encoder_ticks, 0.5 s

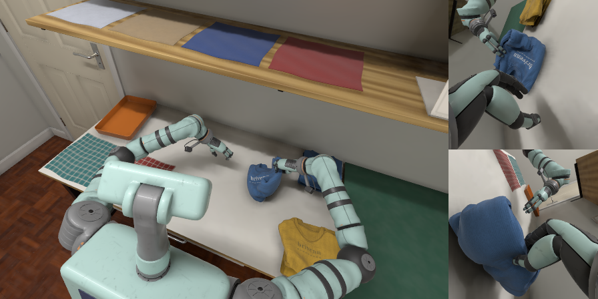R joints 70 64 -38 87 131 -73 -45, 616 -192 917, 33 19 -93, 0 98 20, 2, tips 10 28 104, 18 41 105, 3 44 108. L joints 77 44 -41 88 108 -78 -20, 610 53 895, 27 -8 -96, -4 99 -10, 41, tips 13 -12 104, 17 -66 105, 3 -66 105. Torso joints 145. Base. Camera 4 -168 1641, 64 22 -74, 38 -92 5
2841,2774,1618,3039,3542,1215,1534,2,10,28,104,18,41,105,3,44,108,2919,2546,1584,3047,3281,1161,1819,41,13,-12,104,17,-66,105,3,-66,105,145,0,0,2048

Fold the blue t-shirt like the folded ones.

2793,2775,1639,3019,3558,1218,1476,0,18,69,80,14,15,88,5,24,96,2931,2518,1572,3034,3258,1167,1817,41,13,-12,104,17,-66,105,3,-67,105,145,0,0,2048
